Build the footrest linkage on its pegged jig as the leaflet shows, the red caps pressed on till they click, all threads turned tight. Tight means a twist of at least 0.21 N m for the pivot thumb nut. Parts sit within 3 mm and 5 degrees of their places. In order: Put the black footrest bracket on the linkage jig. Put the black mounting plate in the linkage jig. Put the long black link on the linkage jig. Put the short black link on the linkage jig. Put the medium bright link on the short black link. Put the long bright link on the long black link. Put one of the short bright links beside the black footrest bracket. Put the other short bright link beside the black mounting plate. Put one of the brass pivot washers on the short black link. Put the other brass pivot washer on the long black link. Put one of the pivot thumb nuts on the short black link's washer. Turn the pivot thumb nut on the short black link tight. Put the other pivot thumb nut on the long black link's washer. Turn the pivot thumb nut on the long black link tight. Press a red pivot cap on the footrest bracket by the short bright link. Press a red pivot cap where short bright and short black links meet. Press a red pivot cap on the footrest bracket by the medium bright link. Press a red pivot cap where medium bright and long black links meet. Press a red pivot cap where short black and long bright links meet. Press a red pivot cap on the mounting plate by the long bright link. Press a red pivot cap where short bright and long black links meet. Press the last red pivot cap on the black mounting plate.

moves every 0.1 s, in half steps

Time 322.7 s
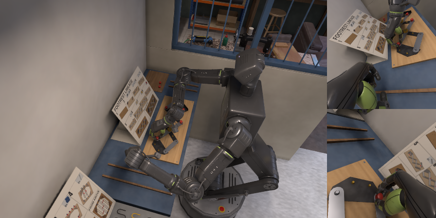C545 R499777469500600500400500492009t514534624i523556625m506557625r490543556l478542551e540719545 L475755412500600500516500401018t517476606i517430608m506457574r490460566l479461560e538741371

R501500503
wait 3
R503498503
R503496503
hold
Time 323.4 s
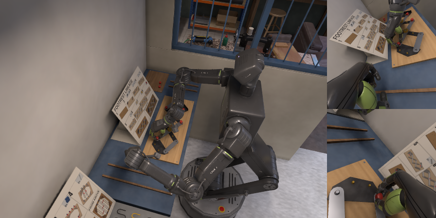C545 R499776469500600500400500492009t515534624i523557625m506558625r490543556l478542551e540719546 L474755412500600500516500401018t517476606i517430608m506457574r490460566l479461560e538741370

hold
R501496503t501510497i499495498m500495498
R501494503t499500500i500499500m500499500
Rt500498500i500502500m500502500
R501492503t500496500i500504500m500504500
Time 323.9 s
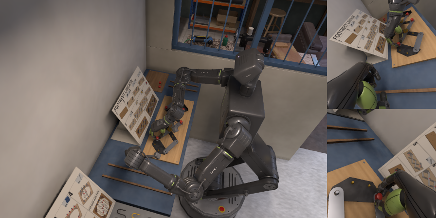C545 R499776469500600500400500492013t515531624i524559626m506559625r490543556l478542551e540719546 L474755412500600500516500401018t517476606i517430608m506457574r490460566l479461560e538741370

R503480503t500494500i500508500m500507500r500499502l500499501
R504466506i500508500m500507500r501496503l501497503
R507450522t500498500i500505500m500504500r500499505l500499504
R513440543i500501500r500499504l500499503
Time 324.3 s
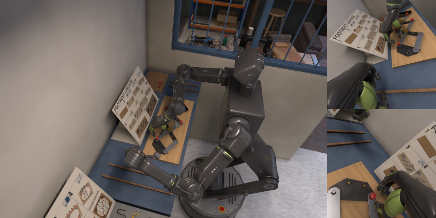C545 R500768472500600500400500492025t515527624i524567625m506566625r490541560l478540554e540715548 L474755412500600500516500401018t517476606i517430608m506457574r490460566l479461560e538741370

R519446572r500502505l501500506e522464569
R526464596r500499505
R529480605499500497500r500499504
R528490607r500500502l500500501
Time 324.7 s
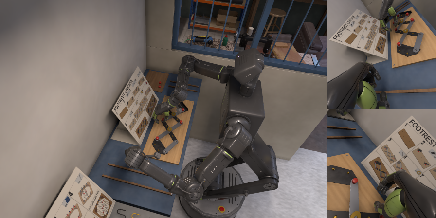C545 R505761492500600500400500492025t515527624i524566625m506566625r490540565l479539559e548710566 L474755412500600500516500401018t517476606i517430608m506457574r490460566l479461560e538741370

R525498609r500500501e568492590
R519498608e576490586
R515498609e581492577
R510500611e584494568
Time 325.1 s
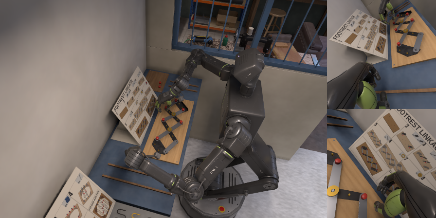C545 R509761515500600500400500492025t515527624i524566625m506566625r490540566l479539559e565709585 L474755412500600500516500401018t517476606i517430608m506457574r490460566l479461560e538741370

R503500611e585494560
R499498612e584492551
R495498611
R493498610500502500500
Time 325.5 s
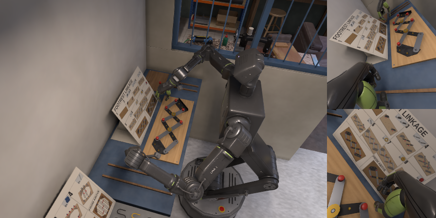C545 R509761539501600500400501492025t515527624i524566625m506566625r490540566l479539559e583707596 L474755412500600500516500401018t517476606i517430608m506457574r490460566l479461560e538742370

R489498609
R487500610
R483500609
R483498609
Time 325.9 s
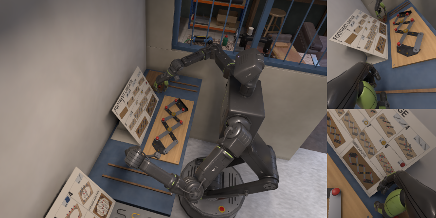C545 R505761563501600500400501493025t515527624i524566625m506566625r490540566l479539559e595707600 L474755412500600500516500401018t517476606i517430608m506457574r490460566l479461560e538742370

R483498609e525492507
R485498609
R485498609
R489498609
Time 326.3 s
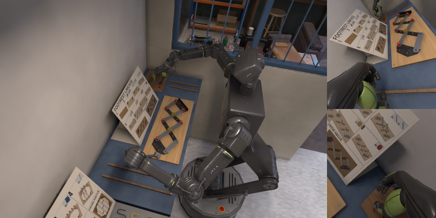C545 R502762586501600500400501493025t515527624i524566625m506566625r490540566l479539559e600706601 L474755412500600500516500401018t517476606i517430608m506457574r490460566l479461560e538741370

R496498609
R504500603
R519520579
R530540549
